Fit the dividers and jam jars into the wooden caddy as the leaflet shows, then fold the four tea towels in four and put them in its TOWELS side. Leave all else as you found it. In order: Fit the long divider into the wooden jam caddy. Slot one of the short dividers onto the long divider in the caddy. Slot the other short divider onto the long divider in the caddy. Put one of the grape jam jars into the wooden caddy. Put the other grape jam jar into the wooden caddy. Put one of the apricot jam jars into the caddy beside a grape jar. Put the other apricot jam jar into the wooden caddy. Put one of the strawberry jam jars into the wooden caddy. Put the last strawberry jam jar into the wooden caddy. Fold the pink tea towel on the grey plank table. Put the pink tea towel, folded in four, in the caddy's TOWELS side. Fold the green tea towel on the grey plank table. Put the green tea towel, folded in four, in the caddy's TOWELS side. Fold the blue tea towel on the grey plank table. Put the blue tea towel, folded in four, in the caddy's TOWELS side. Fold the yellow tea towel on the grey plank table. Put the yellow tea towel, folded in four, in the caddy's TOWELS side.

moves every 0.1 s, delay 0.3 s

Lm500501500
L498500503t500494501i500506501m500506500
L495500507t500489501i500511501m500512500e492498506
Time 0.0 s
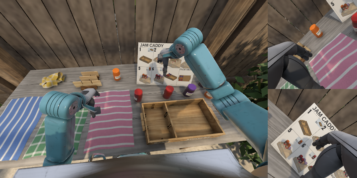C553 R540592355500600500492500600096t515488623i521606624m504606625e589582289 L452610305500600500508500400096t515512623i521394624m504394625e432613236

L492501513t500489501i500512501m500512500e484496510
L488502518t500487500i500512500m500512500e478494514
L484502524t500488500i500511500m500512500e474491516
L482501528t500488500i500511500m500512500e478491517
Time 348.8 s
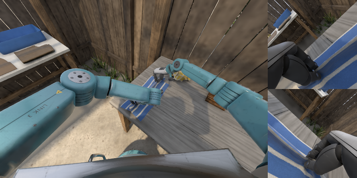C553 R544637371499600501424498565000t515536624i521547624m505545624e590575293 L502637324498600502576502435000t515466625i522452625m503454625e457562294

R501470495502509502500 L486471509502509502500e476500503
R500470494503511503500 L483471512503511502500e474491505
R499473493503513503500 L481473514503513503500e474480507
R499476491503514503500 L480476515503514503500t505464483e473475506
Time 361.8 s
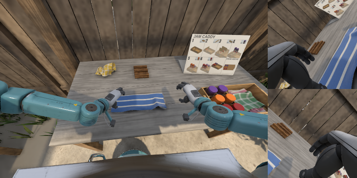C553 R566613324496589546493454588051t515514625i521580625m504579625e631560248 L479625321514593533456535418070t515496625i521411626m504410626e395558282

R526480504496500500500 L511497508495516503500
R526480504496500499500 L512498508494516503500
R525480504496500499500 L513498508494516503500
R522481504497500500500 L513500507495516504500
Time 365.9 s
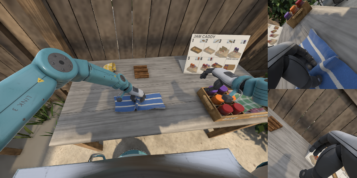C553 R590594327497594534492466594051t515514625i521580625m504579625e633521238 L506646331502600500400502492026t515472623i521432625m504431624e444548299

Li500503499m500503500
Lt500497500
Lt500498500i500502500
Li500502500m500501500
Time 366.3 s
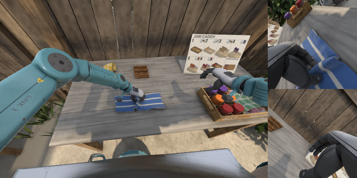C553 R590594327497594534492466594051t515514625i521580625m504579625e633521238 L506646331502600500400502492020t515469623i521435624m504434624e444548299

Lt500498500i500502500m500502500
Lt500497500i500502500
Li500502500
Lt500497499i500503500m500502500
Lt500497499
Lt500496499m500502500
Li500502500
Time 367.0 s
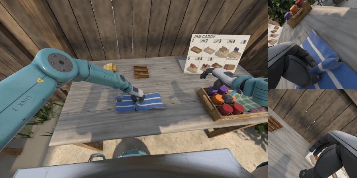C553 R590594327497594534492466594051t515514625i521580625m504579625e633521238 L506646331502600500400502492015t515467623i521437624m504437624e444548299

hold
Li500502500m500502500
Lt500493498i500505498m500503499
Lt502483494i499511496m500507498
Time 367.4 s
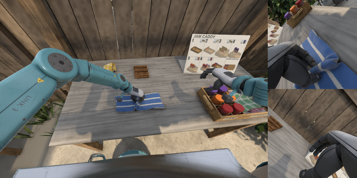C553 R590594327497594534492466594051t515514625i521580625m504579625e633521238 L506646331502600500400502492012t516466623i521439625m504438625e444548299

Lt503473488i499517493m501510496
Lt503474488i499515494
Li499515494m500507497
Lt502476489
Li499516493m500507497
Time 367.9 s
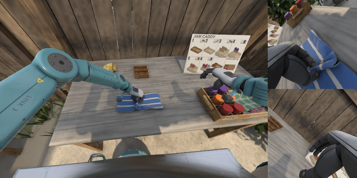C553 R590594327497594534492466594051t515514625i521580625m504579625e633521238 L506647331502600500400502492002t516460622i521444623m504443623e444548299

Lt503475488i500517493m501508497
Lt503475488
hold
Lt502474488i499518493m500508497
hold
Lt502473487m500509496
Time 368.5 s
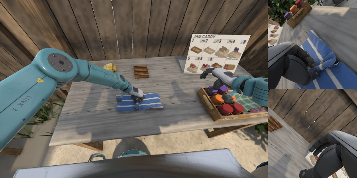C553 R590594327497594534492466594051t515514625i521580625m504579625e633521238 L506647331502600500400502492001t517460622i521444624m505444623e444548299

Lt501472486m500510496
Lt501471486
hold
L500500499e496503500
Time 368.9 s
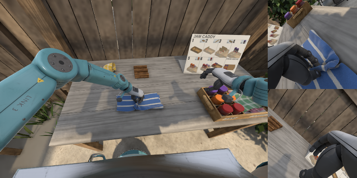C553 R590594327497594534492466594051t515514625i521580625m504579625e633521238 L506646331502600500400502492001t519461623i528446624m504444624e444548299

L500495499
L499488500i492517492m501510495
L499479501t500470485
L500472500e490480502
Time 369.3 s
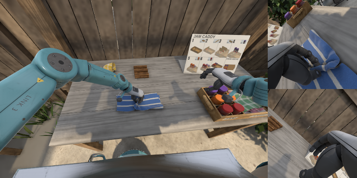C553 R590594327497594534492466594051t515514625i521580625m504579625e633521238 L506646331502600500400502492001t519461623i528446624m504445624e443548299

L500465500i491516493e486476501
L499461500e486473500
L497460499e486470498
L495461496e486471497
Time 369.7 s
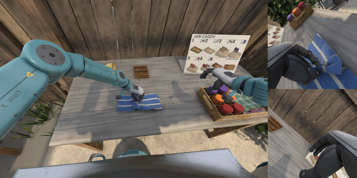C553 R590594327497594534492466594051t515514625i521580625m504579625e633521238 L506639331501600500400501492000t519461623i529447624m504445624e440542300

L493461494i491516492m501511495e483471495
L491461493t500469485e482473494
L490462493e480475492
L490462493500499500500e479477491
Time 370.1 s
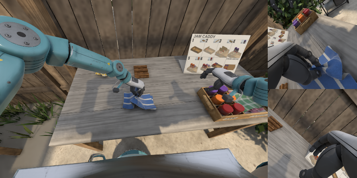C553 R590594327497594534492466594051t515514625i521580625m504579625e633521238 L505622330502600501400502492001t519462623i529447624m504445624e434530299

L489464491e479479490
L487466490
L481470489
L475474487499500500500
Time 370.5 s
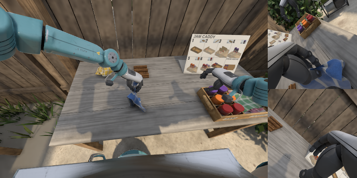C553 R590594327497594534492466594051t515514625i521580625m504579625e633521238 L501606328502600501400502491001t519462624i529447624m505445625e426519296

L472477485
L470478485
L470479485
L471480485
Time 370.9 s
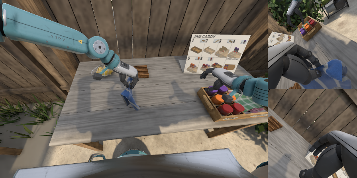C553 R590594327497594534492466594051t515514625i521580625m504579625e633521238 L493593323502600501400502490001t519462624i529447624m505445625e416510290

L474482486
L478485489
L484490492
L489493495
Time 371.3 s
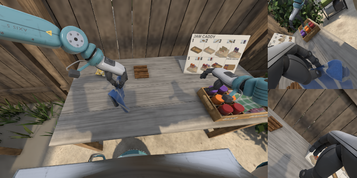C553 R590594327497594534492466594051t515514625i521580625m504579625e633521238 L481585317502600500400502490001t519462624i529447624m505445625e404504281

hold
hold
L500500500
hold
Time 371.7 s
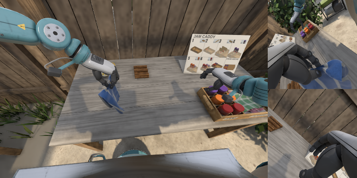C553 R590594327497594534492466594051t515514625i521580625m504579625e633521238 L474580313502600500400502490001t519462624i529447624m505445625e397501274

hold
hold
hold
hold
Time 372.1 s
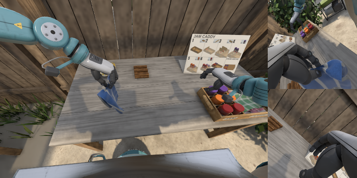C553 R590594327497594534492466594051t515514625i521580625m504579625e633521238 L473579313502600500400502490001t519462624i529447624m505445625e397501274

hold
hold
hold
hold
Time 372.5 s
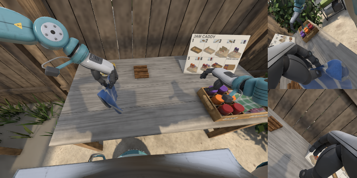C553 R590594327497594534492466594051t515514625i521580625m504579625e633521238 L473579313502600500400502490001t519462624i529447624m505445625e397501274

hold
B500497500
B500491500
B500484500
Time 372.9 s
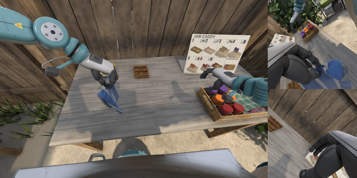C553 R590594327497594534492466594051t515514625i521580625m504579625e633521238 L473579313502600500400502490001t519462624i529447624m505445625e397501274

B500477500
B500470500
B500464500
B500458500
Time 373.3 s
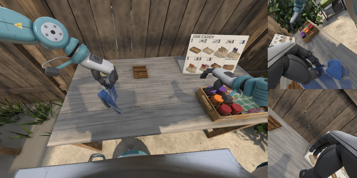C553 R591594327497594534492466594051t515514625i521580625m504579625e634521238 L473579313502600500400502490001t519462624i529447624m505445625e398501274

B500453500
B500448500
B501443500
B501439500
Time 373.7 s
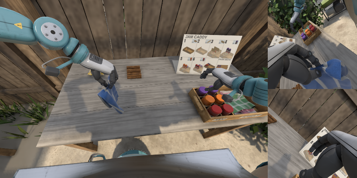C553 R590594327497594534492466594051t515514625i521580625m504579625e633521238 L473579313502600500400502490001t519462624i529447624m505445625e397501274

B500436500
B500433499
B500431499
B500429500
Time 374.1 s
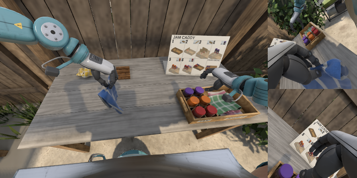C553 R590594327497594534492466594051t515514625i521580625m504579625e633521238 L473579313502600500400502490001t519462624i529447624m505445625e397501274

B500428500
B500427500
B501428500
B501429500
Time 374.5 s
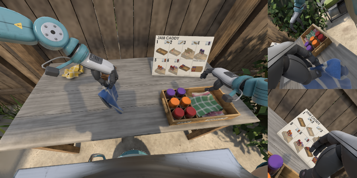C553 R590594327497594534492466594051t515514625i521580625m504579625e633521238 L473579313502600500400502490001t519462624i529447624m505445625e397501274

B500431500
B500433500
B500436499
B500440499
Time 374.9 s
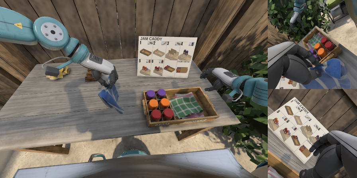C553 R590594327497594534492466594051t515514625i521580625m504579625e633521238 L473579313502600500400502490001t519462624i529447624m505445625e397501274

B500444500
B500449500
B500454500
B500459500
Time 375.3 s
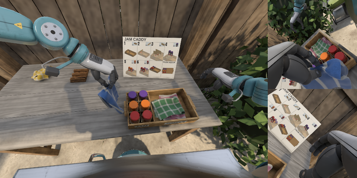C553 R590594327497594534492466594051t515514625i521580625m504579625e633521238 L473579313502600500400502490001t519462624i529447624m505445625e397501274

B501465500
B501471500
B500478500
L499500500 B500485500
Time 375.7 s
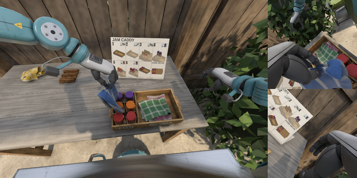C553 R590594327497594534492466594051t515514625i521580625m504579625e633521238 L473579313502600500400502490001t519462624i529447624m505445625e397501274

B500492500
hold
hold
hold
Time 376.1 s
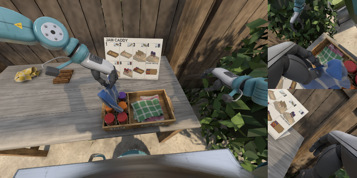C553 R590594327497594534492466594051t515514625i521580625m504579625e633521238 L473579313501600500400501490001t519462624i529447624m505445625e397501274

hold
hold
hold
hold
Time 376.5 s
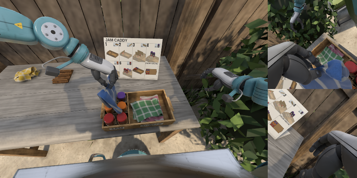C553 R590594327497594534492466594051t515514625i521580625m504579625e633521238 L473579313502600500400502490001t519462624i529447624m505445625e397501274

hold
hold
hold
hold
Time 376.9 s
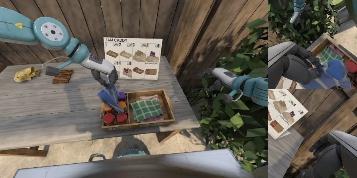C553 R590594327497594534492466594051t515514625i521580625m504579625e633521238 L473579313502600500400502490001t519462624i529447624m505445625e397501274

hold
hold
hold
hold
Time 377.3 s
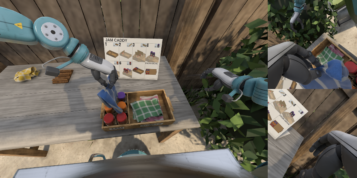C553 R590594327497594534492466594051t515514625i521580625m504579625e633521238 L473579313502600500400502490001t519462624i529447624m505445625e397501274

hold
hold
hold
hold
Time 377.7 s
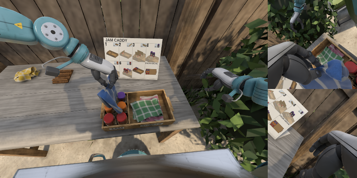C553 R590594327497594534492466594051t515514625i521580625m504579625e633521238 L473579313502600500400502490001t519462624i529447624m505445625e397501274

hold
L502504500
L505509499500500501500
L509515498
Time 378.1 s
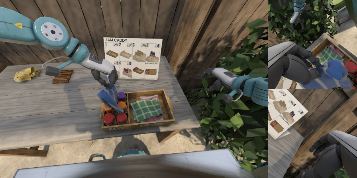C553 R590594327497594534492466594051t515514625i521580625m504579625e633521238 L473579313502600500400502490001t519462624i529447624m505445625e397501274

L513519498500499501500
L519521499500499502500
L524521500500500503500
L527521501500500503500
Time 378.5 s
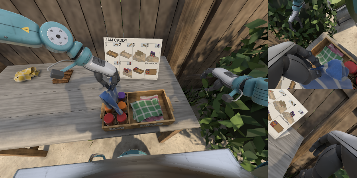C553 R590594327497594534492466594051t515514625i521580625m504579625e633521238 L475583312501600500400501490001t519462624i529447624m505445625e400502276

L528520501500500503500
L528520501500500503500
L528519501500500503500
L528520501500500503500
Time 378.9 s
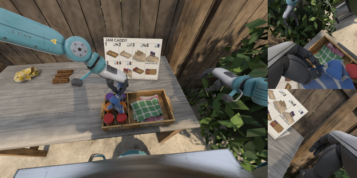C553 R590594327497594534492466594051t515514625i521580625m504579625e633521238 L484592312497600500401497490001t519462624i529447624m505445625e411502283

L528520501500500504500
L528520501499500504500
L528520502500500504500
L527521502500500504500e535517508
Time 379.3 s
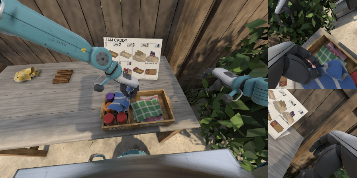C553 R590594327497594534492466594051t515514625i521580625m504579625e633521238 L496600313492600499401492490001t519462624i529447624m505445625e427503289

L527521503500500505500e532520507
L527521503500500505500e530522506
L527521502500500505500e528524505
L526522502500500504500e523527505
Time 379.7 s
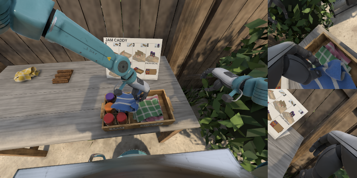C553 R590594327497594534492466594051t515514625i521580625m504579625e633521238 L507609313486599498402486490001t519462624i529447624m505445625e443508293

Re500500501 L526523502500500503500e521531504
L525523502500500502500e518532503
L525523502500500502500e518536502
L525522503500500502500e517537500
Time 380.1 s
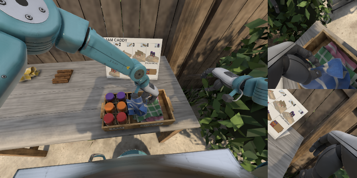C553 R590594327497594534492466594051t515514625i521580625m504579625e633521238 L518618314479598498403479490001t519462624i529447624m505446625e454518295

L525522502500500502500e518538497
L522520501e515536496
L520515502e514529494
L515511502e511523495
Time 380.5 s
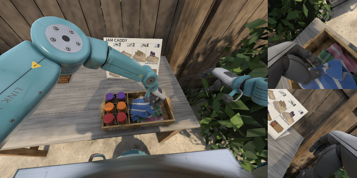C553 R590594327497594534492466594051t515514625i521580625m504579625e633521238 L529627315475597497404475490001t519462624i529447624m505446625e462533296

L510508501e507515496
Le503506498
L501501500
hold
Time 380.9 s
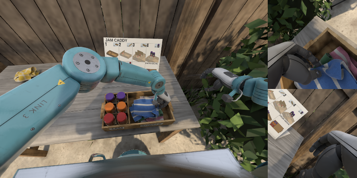C553 R590594327497594534492466594051t515514625i521580625m504579625e633521238 L537634316474597497404474490001t519462624i529447624m506446625e468546294

hold
hold
Lt500471486i491515493m499509495
Lt498486494i492506497m499500498
Lt497505500i494492500m499490500
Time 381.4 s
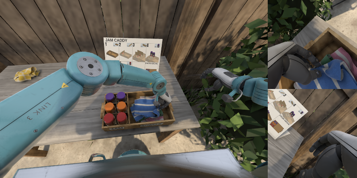C553 R590594327497594534492466594051t515514625i521580625m504579625e633521238 L538635316475597497404474490001t519462624i529447624m506446625e469548293

Lt499514501i499486501m500485501
Lt499517501i499484501m500486501
Lt500513501i500489501m500492501
Lt500505500i500497500m500498500
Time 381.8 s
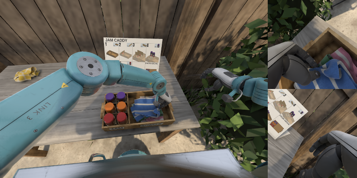C553 R590594327497594534492466594051t515514625i521580625m504579625e633521238 L538635316475597497404474490006t516463623i521443624m504440624e469548293

hold
Lt500499500
hold
hold
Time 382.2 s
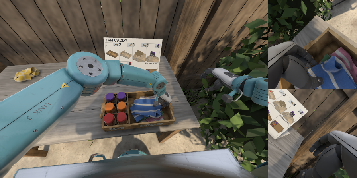C553 R590594327497594534492466594051t515514625i521580625m504579625e633521238 L538635316475597497404474490031t515477624i521430626m504430625e469548293

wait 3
L500497500
L500492500500500499500e493499503
L499484501500499497500e485496506
L497477501501498495500e480488508
L496473500501496494500e487467506
L493475500501493495500e501446499
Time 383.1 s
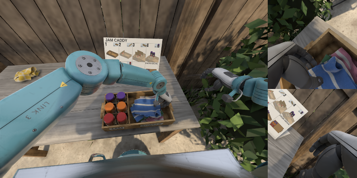C553 R590594327497594534492466594051t515514625i521580625m504579625e633521238 L538633316475597497404475490031t515476624i521430626m504430625e468547294

L489478502501490495500e508443494
Re500499500 L488479504501489495500e507449490
L488479503501489495500e504458489
L490483502501491496500e501468490
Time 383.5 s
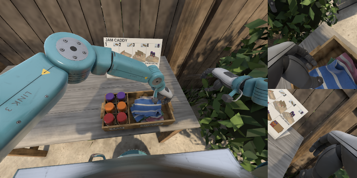C553 R590594327497594534492466594051t515514625i521580625m504579625e633521238 L537624316483598497403482484031t515476624i521430626m504430625e463534296

L493487502500493497500e501478492
L496493501500496498500e500489496
hold
L500499500
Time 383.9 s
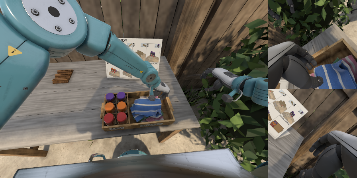C553 R590594327497594534492466594051t515514625i521580625m504579625e633521238 L532615317490599497405490469031t515476624i521430626m504430625e465516292

hold
hold
Rt500504500i500497500m500497500 L496499500500498500500t500504500i500497500m500496500
Rt500509500i500491500m500495500 L490497501501495499500t500505500i500495500m500495500
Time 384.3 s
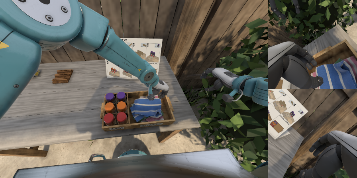C553 R590594327497594534492466594051t515514625i521580625m504579625e633521238 L531613317492600497406492466031t515476624i521430626m504430625e465513290

Rt500506500i500490500m500495500 L483495501502491498500i500496500
R499500500t500505500i500496500m500495500 L479493502502488497500
R496501500499500500500t500504500i500497500m500495500 L477493502502487497500
R492503500498500500500t500503499i500499500m500499500 L477493503502487497500e492483494
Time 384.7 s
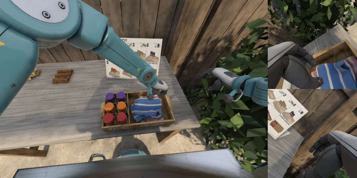C553 R590594327497594534492466594045t515517625i521577625m504577625e633521238 L529612318493600497408492463036t515479624i521428626m504428625e465511289

R486504501497500500500t500501499i500500501m500499500 L475492503502486497500e485486498
R477507502495500499500t500506499i500497500m500498500 L471491503503484497500e479487500
R469510502493500499500t501516496i500490497m500494498 L469491503503483497500e477487499
R464512502492500499500t500499501i500498500m499500500 L468490503503482497500e474489500
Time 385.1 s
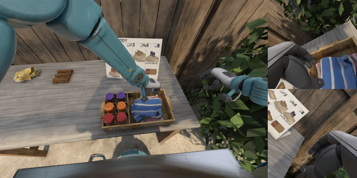C553 R589595327497594533492467594033t515523625i521570625m504571625e633522239 L521610319498600500415498447040t515481624i521426626m504425625e465503286

R461513502491500499500t500496501i500502500m500500501e492590520 L468491503503482496500e470492502
R459513501490500499500m500501501 L465492504503483497500e465496504
R457513502490500499500 L461495505503484497500e458502506
R457514502490500499500 L457498507503486498500e450509507
